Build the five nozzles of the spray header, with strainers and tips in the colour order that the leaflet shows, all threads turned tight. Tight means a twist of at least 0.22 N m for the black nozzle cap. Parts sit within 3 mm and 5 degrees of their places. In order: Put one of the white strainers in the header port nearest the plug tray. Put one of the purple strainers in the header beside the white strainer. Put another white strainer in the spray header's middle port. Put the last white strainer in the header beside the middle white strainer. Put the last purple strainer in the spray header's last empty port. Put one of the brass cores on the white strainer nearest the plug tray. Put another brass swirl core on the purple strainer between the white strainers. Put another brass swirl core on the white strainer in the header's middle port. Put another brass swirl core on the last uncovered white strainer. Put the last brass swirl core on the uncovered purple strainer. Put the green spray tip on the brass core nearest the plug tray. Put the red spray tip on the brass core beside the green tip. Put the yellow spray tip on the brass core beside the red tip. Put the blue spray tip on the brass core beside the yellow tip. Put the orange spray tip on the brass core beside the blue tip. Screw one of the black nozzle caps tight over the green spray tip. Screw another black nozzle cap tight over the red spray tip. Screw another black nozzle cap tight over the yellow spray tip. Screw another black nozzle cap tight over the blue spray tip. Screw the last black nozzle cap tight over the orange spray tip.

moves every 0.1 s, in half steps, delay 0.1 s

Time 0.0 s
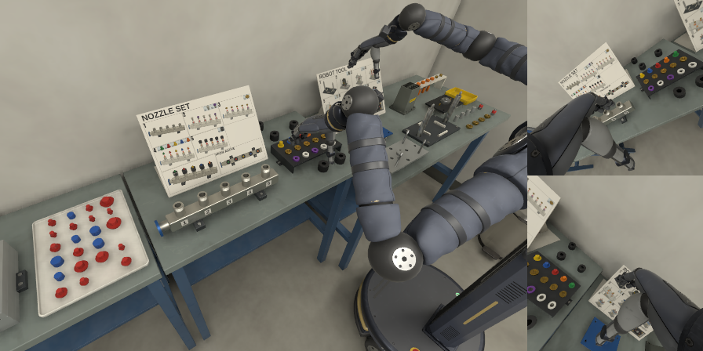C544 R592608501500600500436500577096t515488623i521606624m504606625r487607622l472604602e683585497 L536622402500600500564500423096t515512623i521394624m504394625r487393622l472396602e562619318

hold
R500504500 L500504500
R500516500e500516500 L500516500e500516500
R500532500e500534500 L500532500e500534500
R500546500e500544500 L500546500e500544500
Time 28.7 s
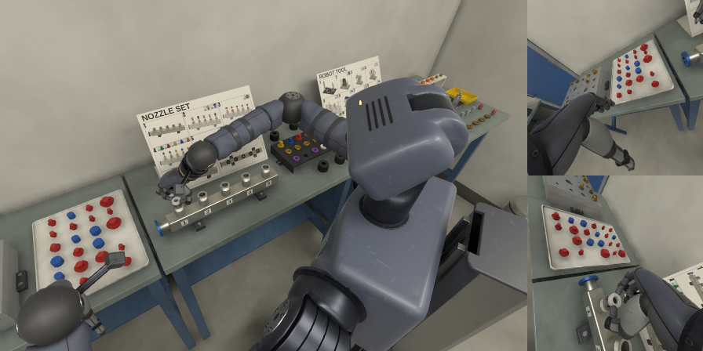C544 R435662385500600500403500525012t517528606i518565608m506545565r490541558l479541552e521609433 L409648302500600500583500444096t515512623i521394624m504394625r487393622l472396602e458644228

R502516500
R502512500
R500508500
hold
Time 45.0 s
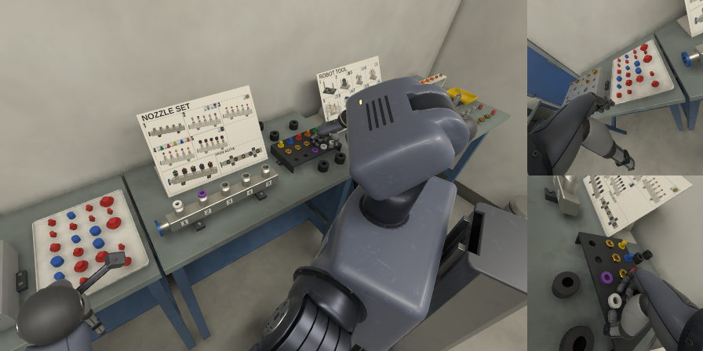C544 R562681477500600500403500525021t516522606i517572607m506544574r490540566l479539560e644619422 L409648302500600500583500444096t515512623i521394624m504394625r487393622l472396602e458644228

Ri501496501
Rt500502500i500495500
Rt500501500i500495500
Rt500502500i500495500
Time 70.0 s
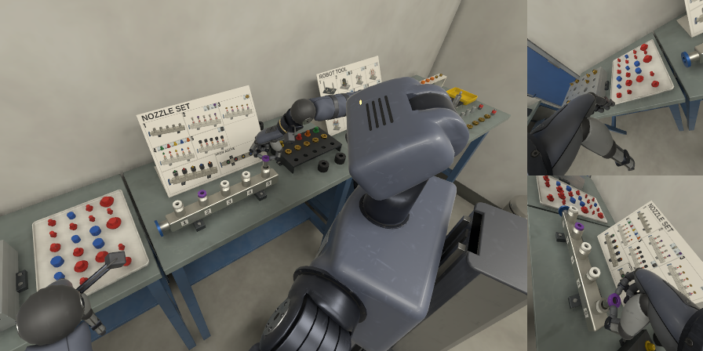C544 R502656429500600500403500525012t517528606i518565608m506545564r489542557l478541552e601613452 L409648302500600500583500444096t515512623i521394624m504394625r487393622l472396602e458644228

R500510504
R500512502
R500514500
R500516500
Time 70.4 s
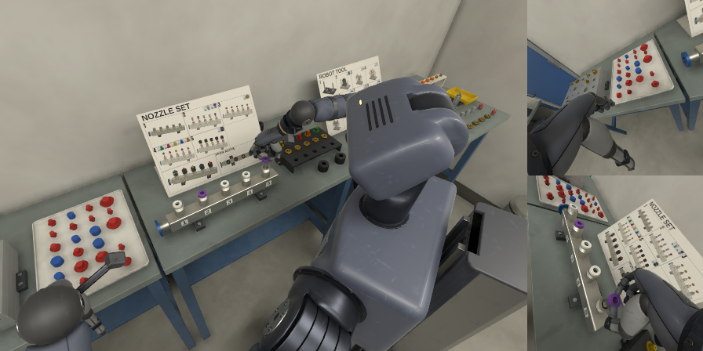C544 R502658430500600500403500525012t517528606i518565608m506545564r489542557l478541552e602614452 L409648302500600500583500444096t515512623i521394624m504394625r487393622l472396602e458644228

R500520498
R500522498
R500520498
R500518500
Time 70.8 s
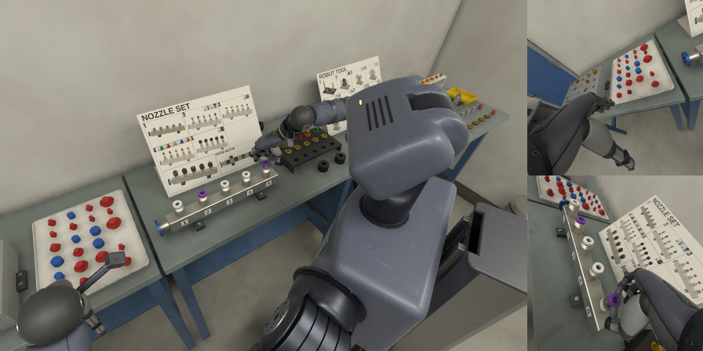C544 R502662429500600499403500525012t517528606i518565608m506545564r489542557l478541552e602615452 L409648302500600500583500444096t515512623i521394624m504394625r487393622l472396602e458644228

R500514500
R500508500
hold
hold
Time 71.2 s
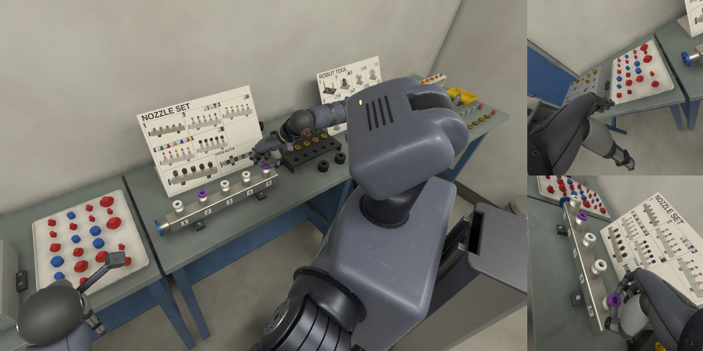C544 R502665429500600500403500525012t517528606i518565608m506545564r489542557l478541552e602615452 L409648302500600500583500444096t515512623i521394624m504394625r487393622l472396602e458644228

hold
Rt500501500i500497499
R500502500502502500500t500500501i500500501
Rt500498500i500502500
Rt500497501i500503500
Rt500496500i500504500
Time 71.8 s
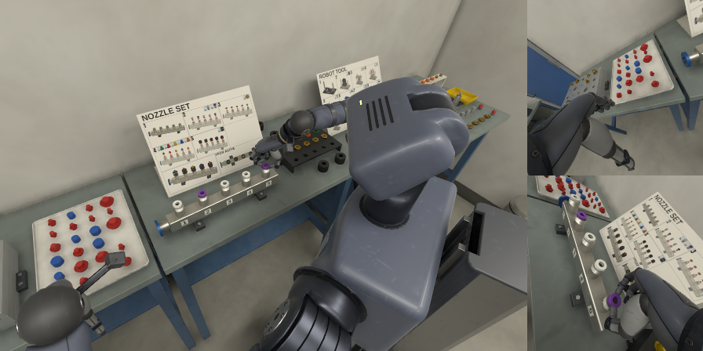C544 R502665429500600500403500526014t517527607i518566608m506545564r489542557l478541552e601615452 L409648302500600500583500444096t515512623i521394624m504394625r487393622l472396602e458644228

Rt499494500i499506500m500499502r500500502l500500502
R500496500t499493500m500499505r500500503
R500488500t499496499i499503499m500500506r500499504l501497503
R500478500t500500499m500500506l501498503
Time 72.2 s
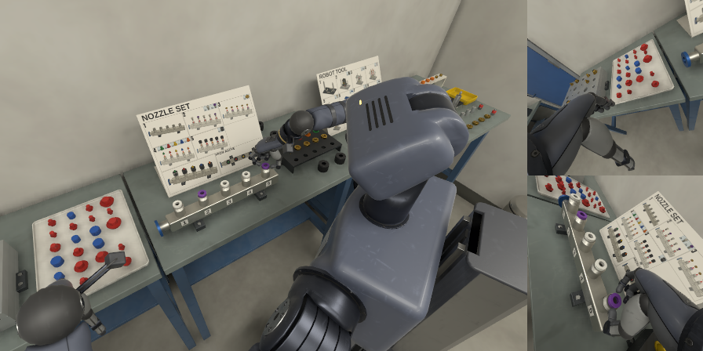C544 R502664429500600500403500526023t517520607i517572608m506543568r490542560l478541554e601615452 L409648302500600500583500444096t515512623i521394624m504394625r487393622l472396602e458644228

R502474504t500501500m500500505r500500502l501499503
R515476522r500500502l500500502
R527482545m500500502r500500502l500500502
R542496569498500500500r500500502
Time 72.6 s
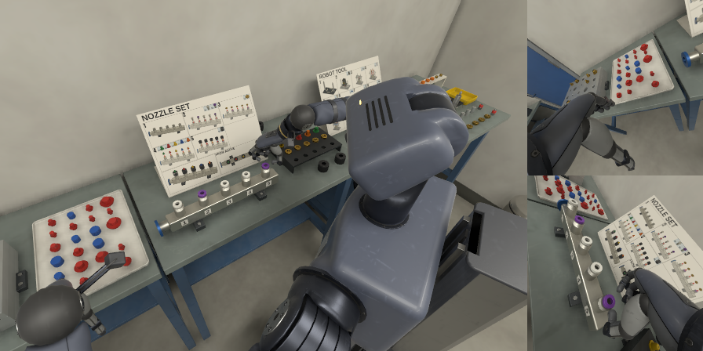C544 R504660432500600501403500526022t517521606i517572607m506543573r490541563l478539557e606614451 L409648302500600500583500444096t515512623i521394624m504394625r487393622l472396602e458644228

R555508586r500500502l501500502
R559518594
R557526594500498500500
R555536592r500499501
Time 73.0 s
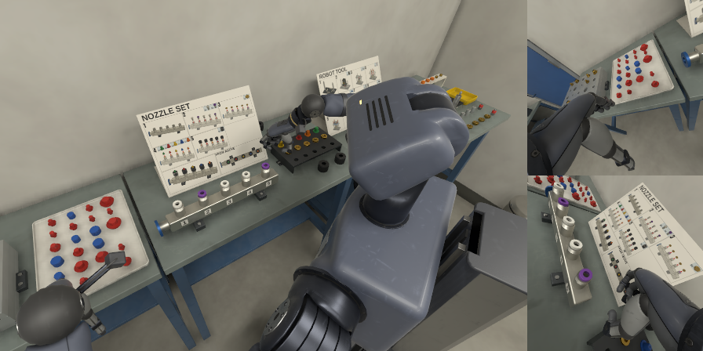C544 R515662451500600500403500526022t517521607i517572607m506544574r490541565l479539559e620614444 L409648302500600500583500444096t515512623i521394624m504394625r487393622l472396602e458644228

R553546584
R542556565
R527558543
R511548520
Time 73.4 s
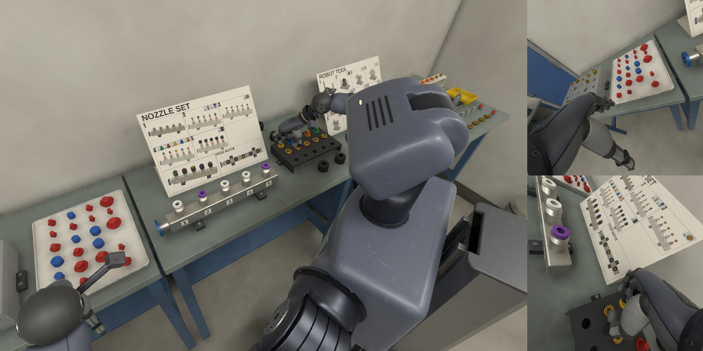C544 R524672466500600499403500525022t517521607i517572607m506544574r490540566l479539559e624613441 L409648302500600500583500444096t515512623i521394624m504394625r487393622l472396602e458644228

R502538506
R500528500
R500520498
R500512498
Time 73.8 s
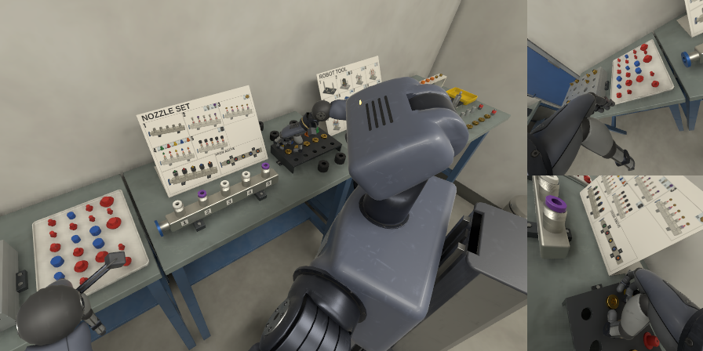C544 R525680468500600500403500525022t517521607i517572607m506544574r490540566l479539559e623614442 L409648302500600500583500444096t515512623i521394624m504394625r487393622l472396602e458644228

R500508500
hold
hold
hold
